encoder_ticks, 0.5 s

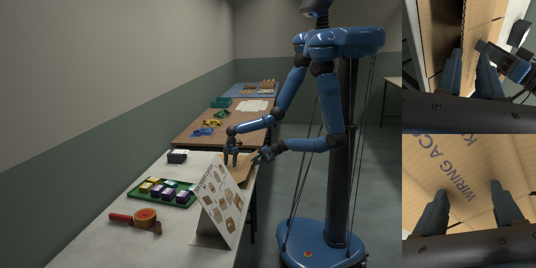R joints -13 20 60 6 -74 -43, 552 -84 35, 8 12 -99, -82 57 0, 57. L joints -44 -21 100 -41 -33 -39, 400 15 92, 77 -26 -58, 55 -18 82, 22. Torso joints 770. Base. Camera 504 1773 850, 12 -95 -30, -99 -10 -7
1898,2276,2735,2112,1200,1556,57,1544,1804,3180,1584,1673,1610,22,770,0,0,2048

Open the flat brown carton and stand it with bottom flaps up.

1842,2032,3192,2073,1094,1533,70,1709,1781,3242,1929,1673,1232,71,770,0,0,2048
